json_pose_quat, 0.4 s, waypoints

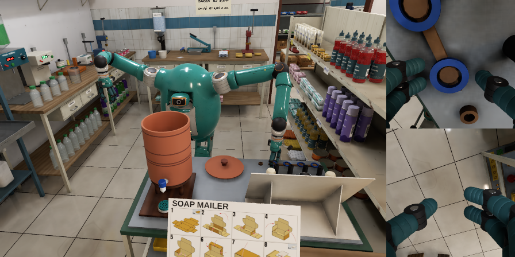R 291 -394 1110, 0 0 -100, 2 100 0, 28, tips 0 -23 145, 12 22 146, -12 22 147. L 216 583 826, 1 -1 -100, 98 -19 1, 52, tips 0 35 145, 12 -35 146, -12 -34 146. Base. Camera 1433 622 1666, -81 -34 -47, -36 93 -4
{"right": {"position": [0.291, -0.394, 1.110], "rotation": [0.002, -0.009, -1.000, -0.002], "gripper": 0.028, "thumb": [0.000, -0.023, 0.145], "index": [0.012, 0.022, 0.146], "middle": [-0.012, 0.022, 0.147]}, "left": {"position": [0.216, 0.583, 0.826], "rotation": [0.006, 0.771, 0.637, -0.001], "gripper": 0.052, "thumb": [0.000, 0.035, 0.145], "index": [0.012, -0.035, 0.146], "middle": [-0.012, -0.034, 0.146]}, "base": [0.000, 0.000, 0.000]}

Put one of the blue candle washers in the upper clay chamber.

{"right": {"position": [0.291, -0.394, 1.111], "gripper": 0.029}, "left": {"rotation": [0.006, 0.771, 0.637, 0.000], "gripper": 0.045, "thumb": [0.000, 0.034, 0.145], "index": [0.012, -0.034, 0.146], "middle": [-0.012, -0.033, 0.146]}}
